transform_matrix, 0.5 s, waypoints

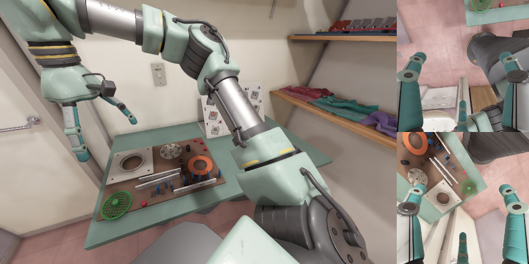R 449 -50 337, 0 0 -100, 0 100 0, 142, tips 0 -82 147, 71 41 147, -71 41 147. L 324 204 345, 0 0 -100, 0 -100 0, 142, tips 0 82 147, 71 -41 147, -71 -41 147. Base. Head -42 36. Camera 91 -57 529, 60 -54 -59, -67 -75 0
right matrix: -1.000 0.000 -0.003 0.449 0.000 1.000 -0.001 -0.050 0.003 -0.001 -1.000 0.337; gripper: 0.142; thumb: 0.000 -0.082 0.147; index: 0.071 0.041 0.147; middle: -0.071 0.041 0.147
left matrix: 1.000 0.000 -0.003 0.324 0.000 -1.000 -0.001 0.204 -0.003 0.001 -1.000 0.345; gripper: 0.142; thumb: 0.000 0.082 0.147; index: 0.071 -0.041 0.147; middle: -0.071 -0.041 0.147
base: 0.000 0.000 0.000
head: -0.728 0.628

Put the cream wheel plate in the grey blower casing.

right matrix: -1.000 0.000 -0.003 0.466 0.000 1.000 -0.002 -0.079 0.003 -0.002 -1.000 0.310; gripper: 0.124; thumb: 0.000 -0.070 0.147; index: 0.061 0.035 0.147; middle: -0.061 0.035 0.147
left matrix: 1.000 0.019 -0.004 0.324 0.019 -1.000 -0.003 0.211 -0.004 0.003 -1.000 0.345
head: -0.731 0.628
